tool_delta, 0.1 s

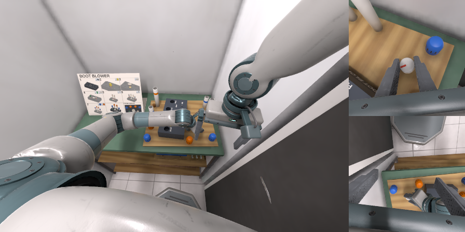R 149 380 193, 0 100 0, -97 0 26, 128. L 163 633 407, 48 82 30, 53 0 -85, 32. Camera 707, 0 78 63, 100 0 0

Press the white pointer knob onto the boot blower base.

R500500500 L519433481511500485489
